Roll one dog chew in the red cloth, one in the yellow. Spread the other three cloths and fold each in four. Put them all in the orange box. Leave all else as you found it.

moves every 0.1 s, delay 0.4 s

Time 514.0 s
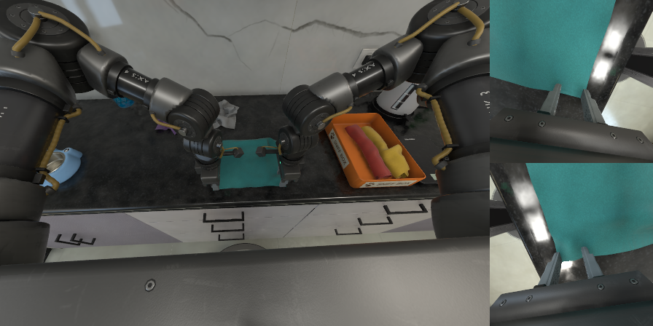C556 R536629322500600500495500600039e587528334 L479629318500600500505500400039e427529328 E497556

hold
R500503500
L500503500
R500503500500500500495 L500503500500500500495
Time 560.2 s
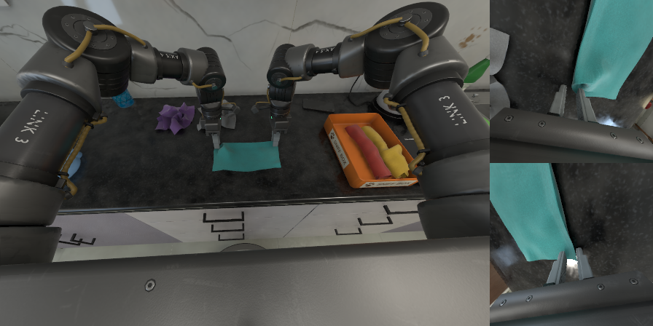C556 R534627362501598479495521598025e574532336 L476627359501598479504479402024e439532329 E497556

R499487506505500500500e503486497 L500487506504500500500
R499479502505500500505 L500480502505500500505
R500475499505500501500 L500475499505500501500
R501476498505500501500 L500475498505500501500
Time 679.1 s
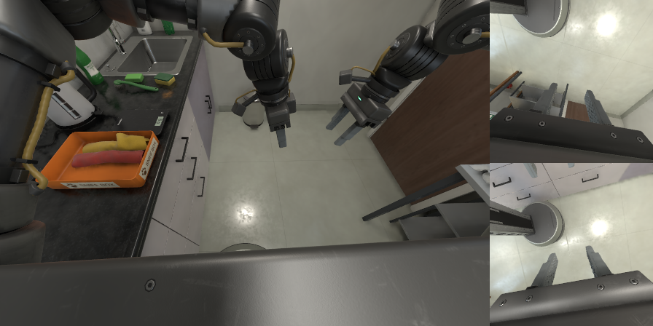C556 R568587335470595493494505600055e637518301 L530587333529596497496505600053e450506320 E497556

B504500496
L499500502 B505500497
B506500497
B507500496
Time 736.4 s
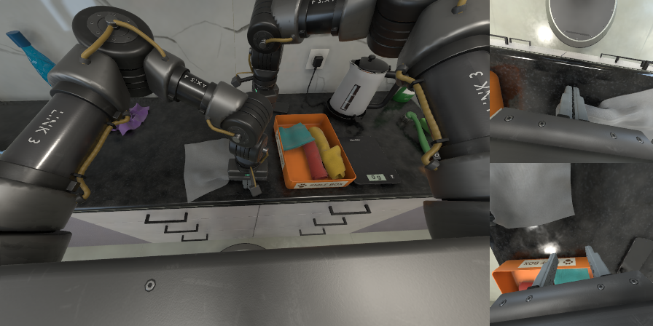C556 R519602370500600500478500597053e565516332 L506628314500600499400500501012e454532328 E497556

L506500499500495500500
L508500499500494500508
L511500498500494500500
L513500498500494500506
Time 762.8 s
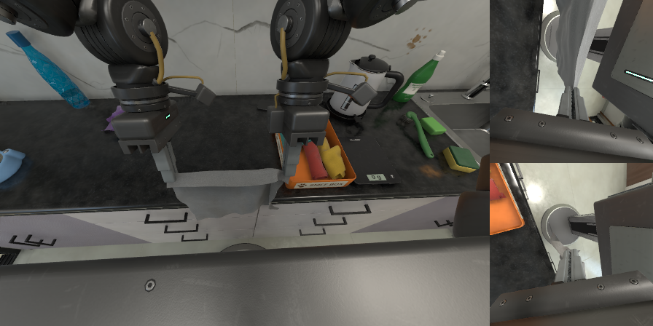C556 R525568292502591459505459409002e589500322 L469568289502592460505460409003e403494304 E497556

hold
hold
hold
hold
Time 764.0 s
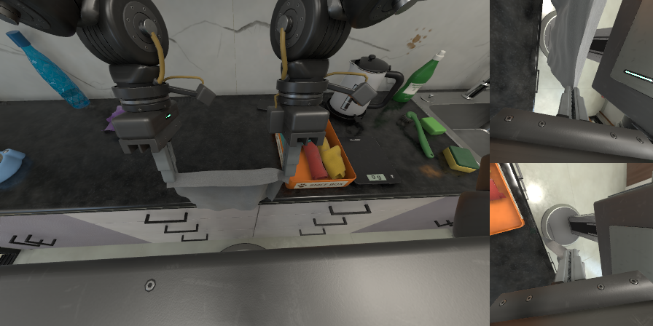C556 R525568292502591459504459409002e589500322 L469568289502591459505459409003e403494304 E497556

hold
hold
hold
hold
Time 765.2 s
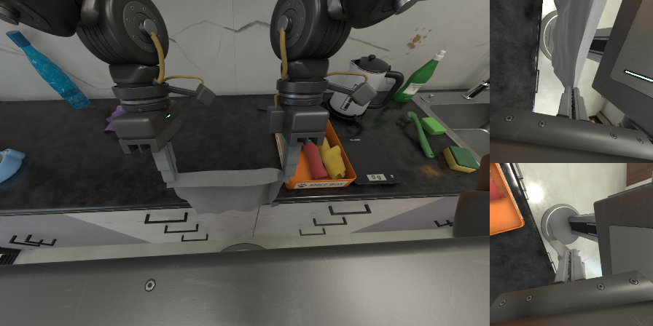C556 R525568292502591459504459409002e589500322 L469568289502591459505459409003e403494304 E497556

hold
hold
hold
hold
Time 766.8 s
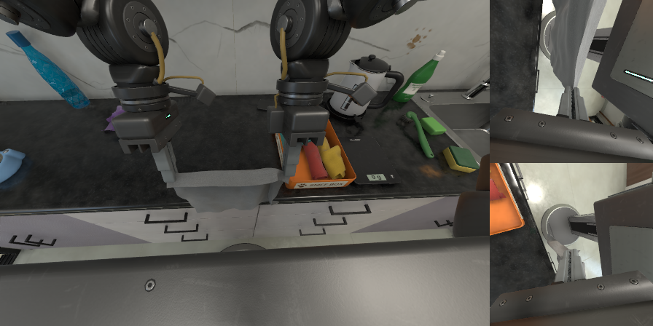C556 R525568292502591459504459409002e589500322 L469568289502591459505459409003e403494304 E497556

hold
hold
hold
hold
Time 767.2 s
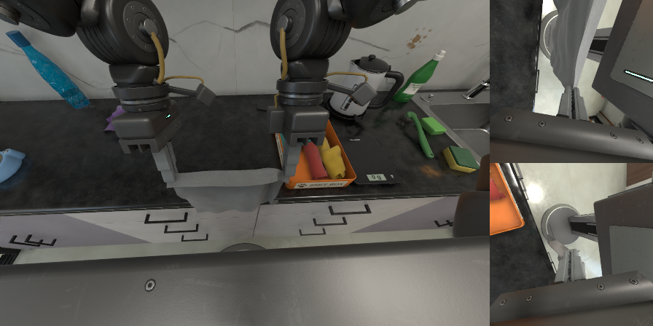C556 R525568292502591459504459409002e589500322 L469568289502591459505459409003e403494304 E497556

hold
R500505499 L500505499
R500511498 L500511498
R500516498 L500516498
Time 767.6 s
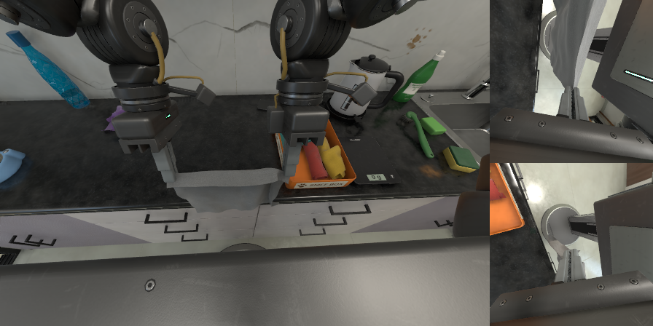C556 R525568292502591459504459409002e589500322 L469568289502591459505459409003e403494304 E497556

R500518498 L501518498
R500520498 L501519497
R500521497 L501520497
R500520497 L500520498
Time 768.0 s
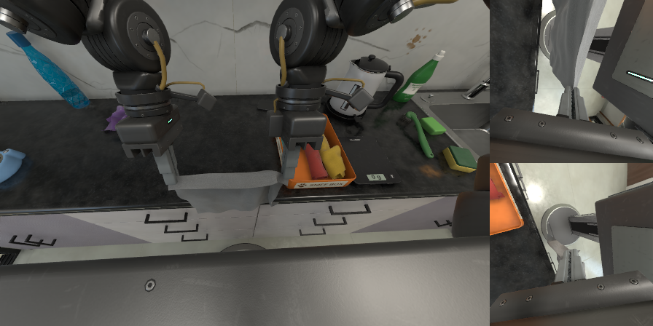C556 R525571292502591459504459409002e589502323 L469571289502591459505459409003e403496306 E497556

R500519498 L500520499
R500518500 L500519500
R500518501e497509505 L500518501
R500518503 L500517503
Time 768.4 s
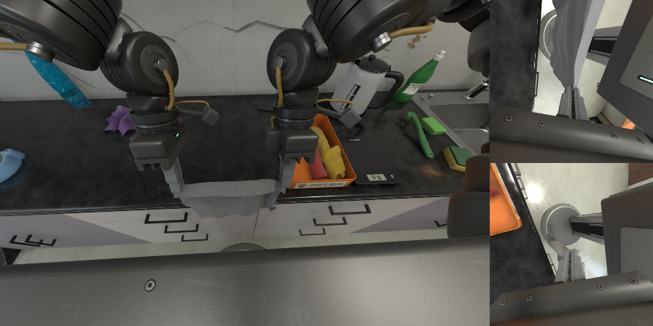C556 R525579291502591459504459409002e587508326 L470579288502591459505459409003e404501310 E497556

R500518504 L500517504e503508506
R500517505 L500517505
R500515506 L500516506
R500514508 L499514507
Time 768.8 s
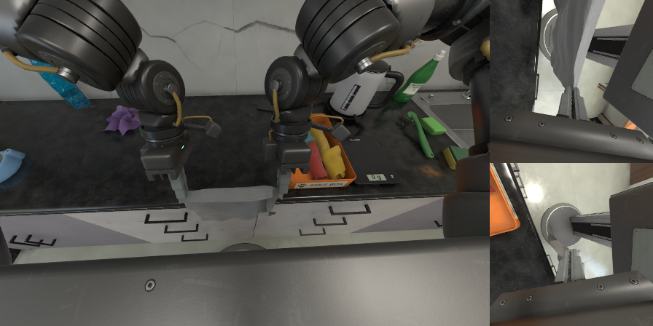C556 R525587291502591459504459409002e586512329 L470587288502591459505459409003e405506313 E497556

R500514509501499500500 L499513509
R499513512 L499513512501499500500
R499512514502500500500 L500513514502500500500
R499512516 L499512516502500500500
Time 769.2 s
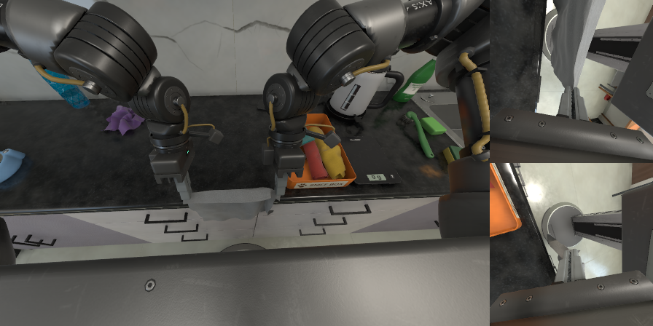C556 R525593293502591459504459409002e585516330 L470593290502591459504459409003e407510316 E497556

R499512517502500501500 L499512517502500500500
R499511518502500501500 L499511518
R499511519502500500500 L499511518502500500500
R499510519502500500500 L499510519
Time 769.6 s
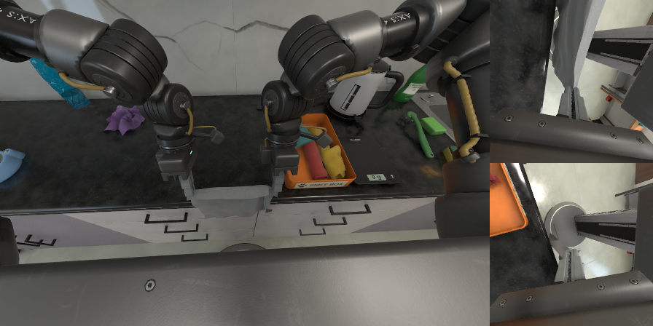C556 R525598298502592461505461408002e584519332 L469598295502592460505460408003e408513318 E497556

R499510519502500500500 L499510520503500500500
R499510521503500500500e496500501 L499510521
R499510522e494496500 L499510521503500500500
R499509522503500500500e494490498 L499510521503500501500
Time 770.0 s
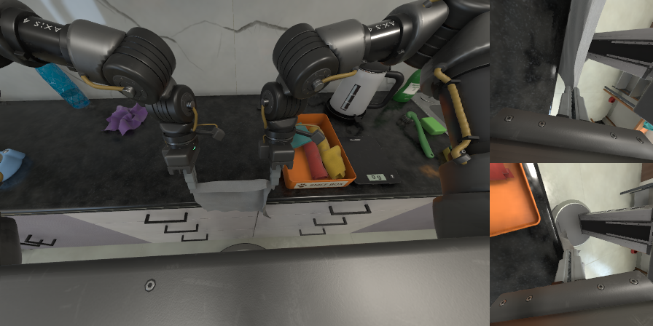C556 R524602306502593462505462407002e584522333 L469602303502593462505462408003e409516319 E497556

R499508520e494493498 L498509521
R499507517502500500500e496498500 L499507518502500500500
R499506514502500500500e497501501 L499506514502500500500
R500503509 L500503508
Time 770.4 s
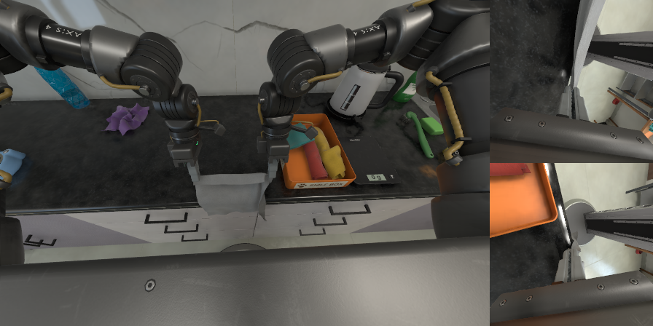C556 R524606314502594465505465406002e582521333 L468606311502594465505465406003e410518320 E497556

R500501503
hold
hold
L500500500
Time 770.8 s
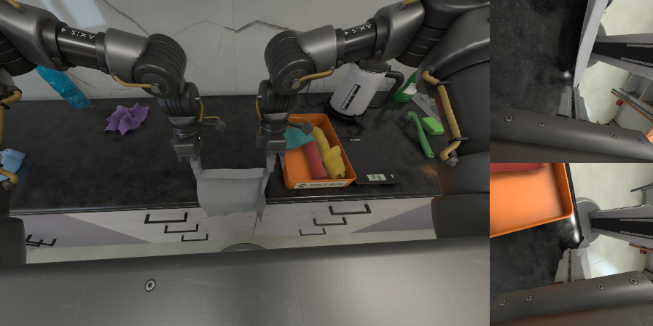C556 R524608320502594467505467406002e580520332 L468608317502594467505467406003e412519321 E497556

hold
hold
hold
hold
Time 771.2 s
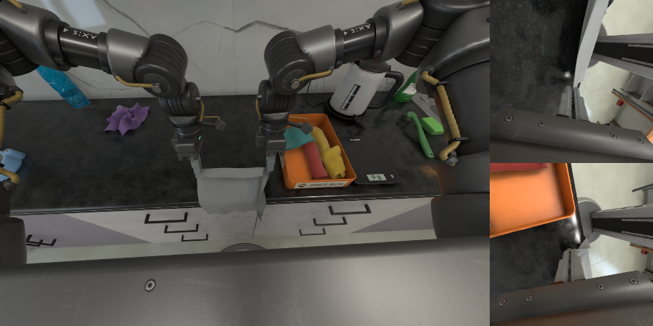C556 R524608320502595468505468406002e580520333 L468608317502595467505467406003e412518321 E497556

hold
hold
hold
hold
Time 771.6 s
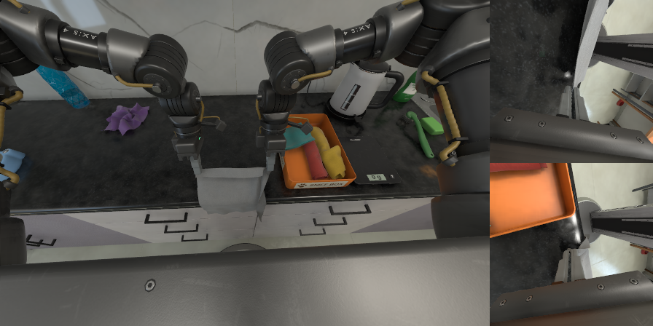C556 R524608320502595468505468406002e580520333 L468608317502595467505467406003e412518321 E497556

hold
hold
hold
hold
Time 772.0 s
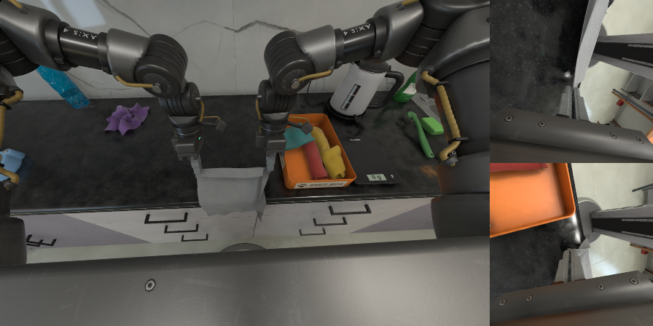C556 R524608320502595468505468406002e580520333 L468608317502595467505467406003e412518321 E497556

hold
hold
R500500501 L500500501
R500502506 L500502505
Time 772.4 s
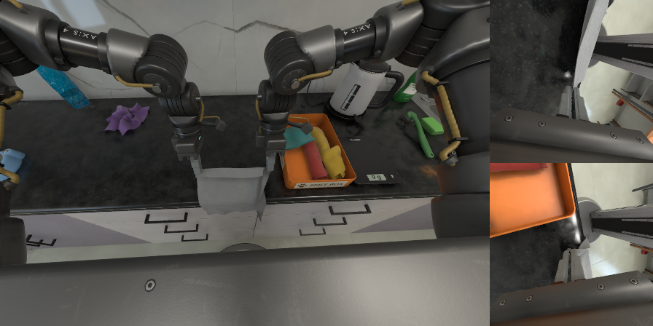C556 R524608320502595468505468406002e580520333 L468608317502595467505467406003e412518321 E497556

R499505511 L500505511501500500500
R499507516501500501500 L499507516
R499508519 L499508519501500500500e506500502
R499509521502500501500 L499508521502500500500
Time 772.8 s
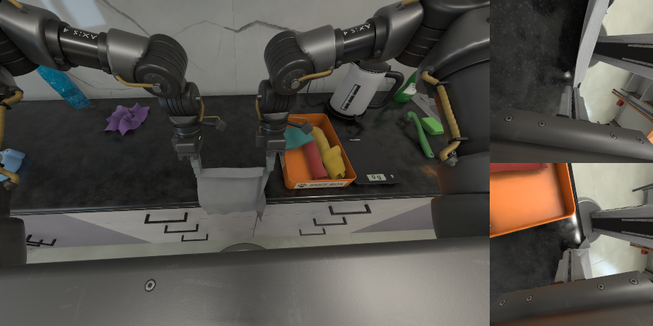C556 R523609321502595468505468406002e580520333 L468609318502595467505467406003e412519322 E497556

R499509520 L499508521
R499509521502500500500 L499509521502500500500
R498508521 L498509521502499500500
R499508520502500500500 L498508521
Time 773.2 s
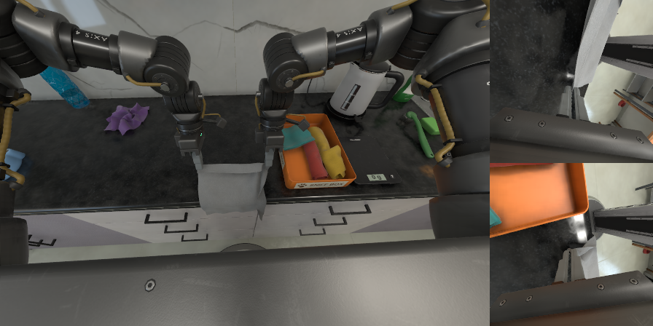C556 R523612327501595469505469405002e578522333 L468612324502595469505469405003e414519322 E497556

R499507520502500500500 L499507520502500500500
R499507520503500500500 L499507520502500500500
R499507520 L500507520503500500500
R499507519502500500500 L499507520
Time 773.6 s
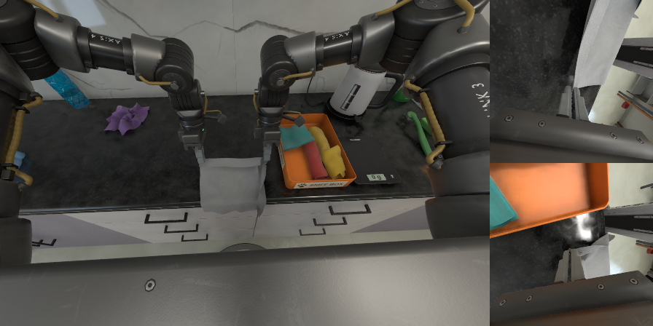C556 R523615336501595470505470405002e575524334 L467615333502596471506471405003e417522324 E497556

R499507519502500500500 L499507519502500500500
R499506519503500500500 L499506519502500501500
R499506519503500500500 L499506519503500501500
R499506518503500500500 L499506518503500500500
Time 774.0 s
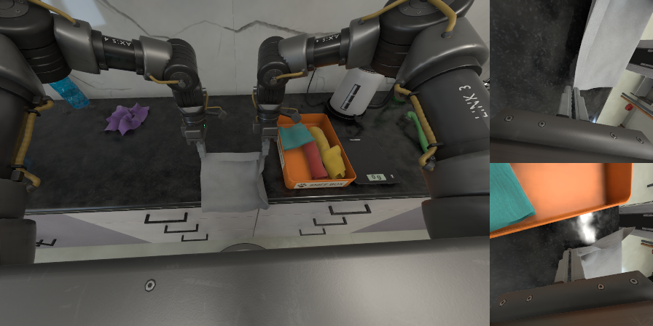C556 R522618344501596473505473404002e572526335 L467618341502596473505473404003e420524325 E497556

R499506517 L499506517503500500500
R499506517503500500500 L499506518503500500500
R499506517503500500500 L499506517503500500500
R499506517503500500500 L499506517503500500500
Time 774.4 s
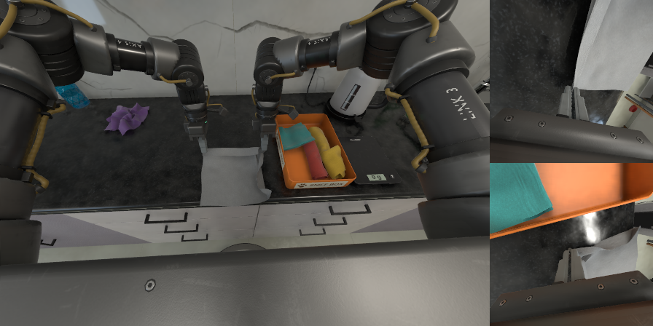C556 R522620351501597476505476403002e568527335 L466620348501597476505476403003e423525326 E497556

R499506517503500500500 L499505517503500500500
R499506517503500500500 L499505517503500501500
R499505517504500501500 L499506517504500501500
R499505515 L500506515e508501501
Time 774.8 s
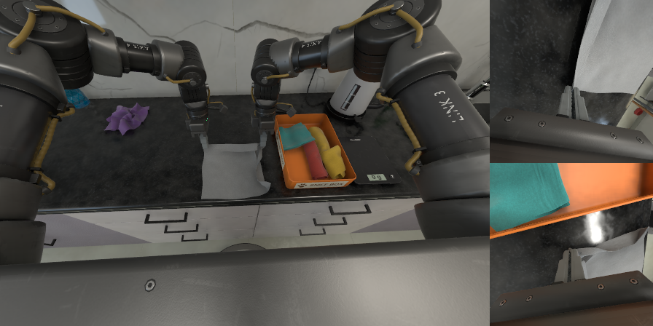C556 R521623358501598479505479402002e565529336 L466623355502598479505479402003e426527327 E497556

R500504513503500500500 L499505513503500500500
R500504511503500500500 L499503511
R499503509 L499503509502500500500
R500502505 L500502505502500500500
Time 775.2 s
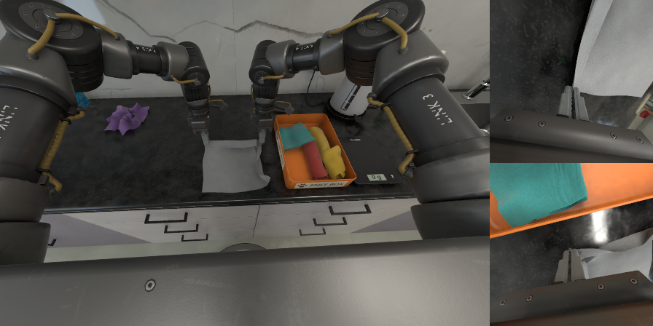C556 R521625364500599483505483402002e563531336 L466625361501599483506483402003e430529328 E497556

R500501502
hold
L500499500
hold
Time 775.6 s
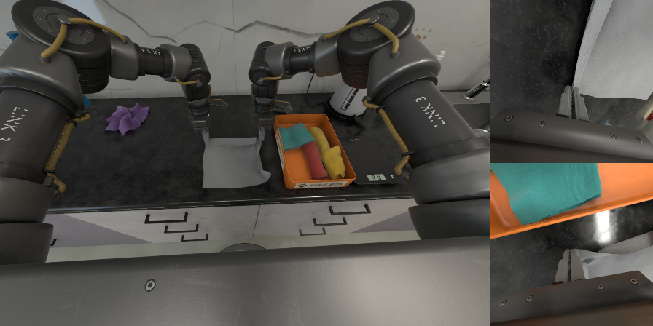C556 R521626368500599486505486401002e561532336 L465626365501599486505486401003e431530328 E497556

hold
hold
hold
hold
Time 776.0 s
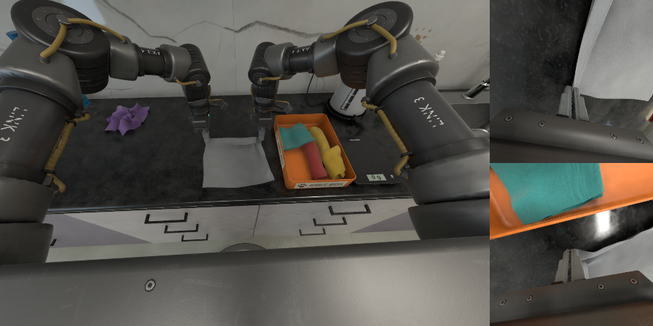C556 R521626368500599486505486401002e561532336 L465626365501599487505487401003e431530328 E497556

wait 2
R500499500500500500505 L500500500500500500505
R500500500501500500500
R500500501502500500509 L500500500501500500506
L501500500
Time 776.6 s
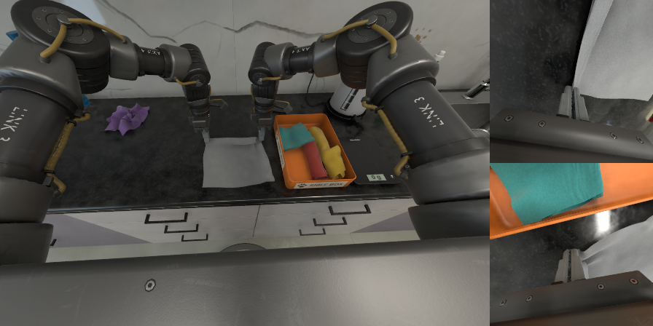C556 R521626368500599486505486401002e561532336 L465626365501599487505486401003e431530328 E497556

R500500500502500499507 L501500501502500500506
R500501500502500499500
R500501501502500500506 L500500501502500500507
R500500501502500500500
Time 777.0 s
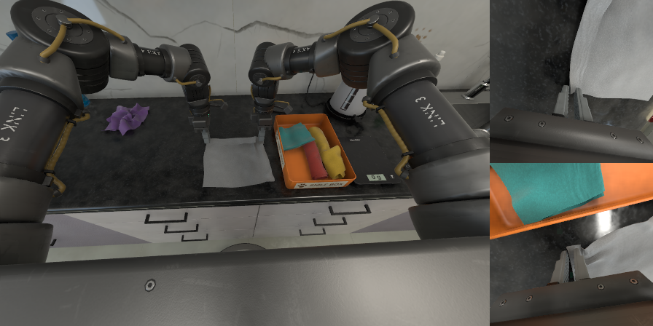C556 R521627368500599487505487401011e561532336 L465626365501599487505487401012e431530328 E497556

R501499501502500500507 L500499501502500500506
R500498501
R500497501501500500503 L499497501502500500503
R500496500502500500500 L499497500
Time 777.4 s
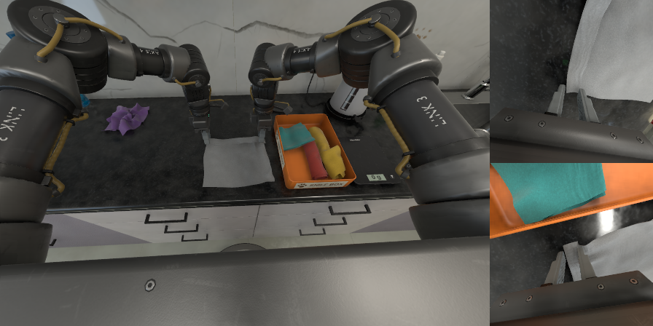C556 R521627368501599490505490401024e562532336 L466627366501599490505489401025e430530328 E497556

R500495500 L500496500502500500500
R500493499502500500500 L501493499502500500500
R499490498503500500500 L501489499503500500500
R499486497504500500500 L501486497503500500500
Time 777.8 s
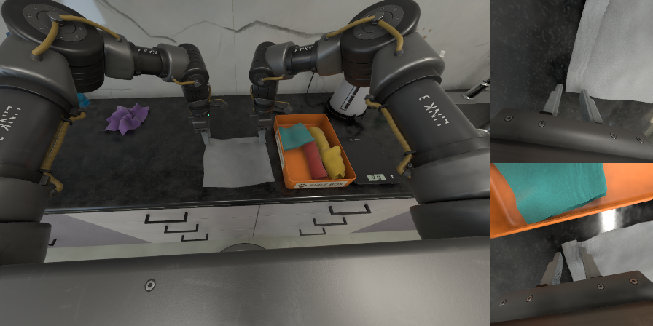C556 R521626369501600492505492400034e563531336 L466626366501600492505492400034e429529328 E497556

R499484496504500501500 L502484495504500500500
R499485495503500501500 L502485494504500501500
R498489493503500500495 L503489494504500501496
R497495490503500500500 L504495492503500500500
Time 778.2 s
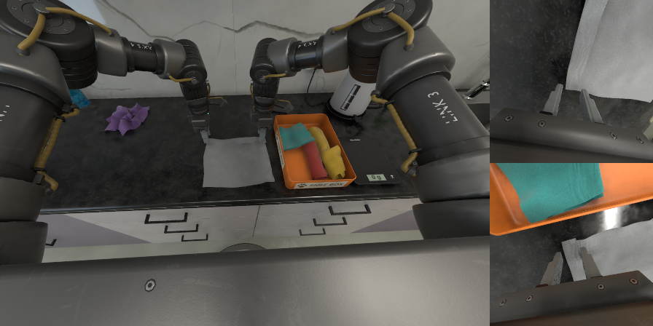C556 R521622368501600496505496400034e565528335 L466622365501600495505495400034e427526327 E497556

R496499488504500500486 L505500488503500500491
R495502484504500500500 L505502485504500500500
R495503482504500500494 L507502482504500500493
R495503482503500500500 L506502483503500500500
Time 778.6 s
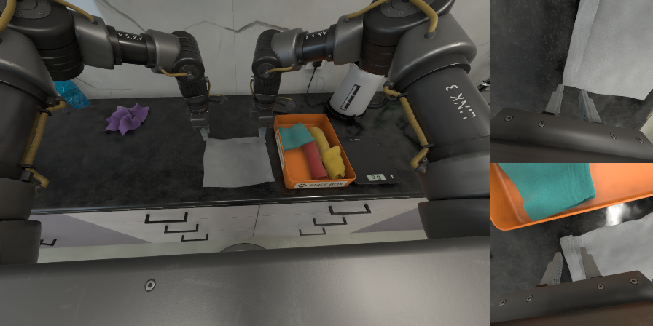C556 R520618366500600501505501400029e567524334 L467618363500600501505501400030e424522326 E497556

R496502486503500501500 L506502486502500500500
R498502492 L503502492
L501501497501500500500
R500500499
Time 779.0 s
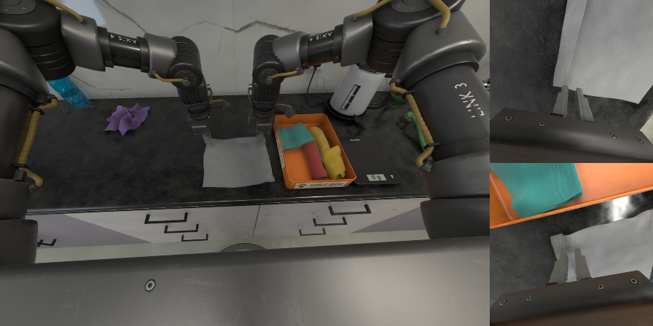C556 R518619359500600506505506400014e569523334 L469619357500600505506505400013e422522325 E497556

L500500500
hold
R500502499 L501502499e503498500
R501506499499500499500 L503506499499500500500
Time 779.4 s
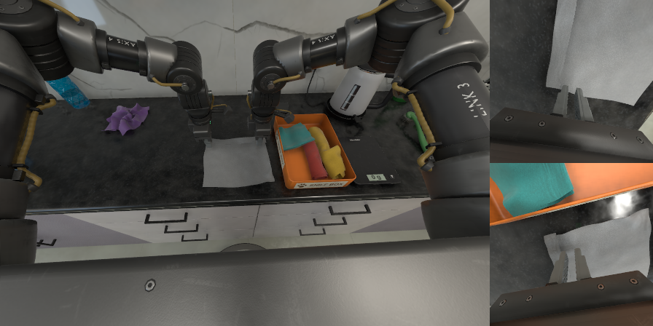C556 R517619357499600507505507400014e570523334 L470619355500600507505507400013e421522325 E497556

R501510498499500499497 L504510498499500500497
R500513498 L506513498499500500500
R500513498499500500500 L505514498
R500513498 L504513498499500500500
R501510499498500500500 L502511499498500500500
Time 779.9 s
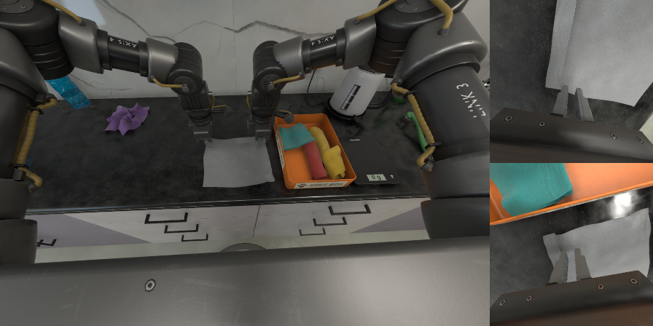C556 R518621357500600507505507400014e570525335 L471621355500600506505506400013e423523325 E497556

R500509500497500500500 L501509500497500500500
R500507502496500500500 L500508502496500500500
R499506503496500500503 L500506503496500500500
R499504505497500500500 L500504505
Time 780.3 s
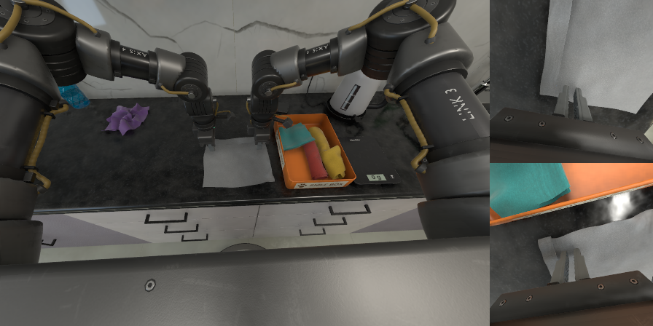C556 R518626356500600505505505400011e569528335 L472626354500600505505505400010e425526327 E497556

R499502507 L500501507
R500500509500500500496 L499500509
R500499512 L499500512
R500500513 L499500513
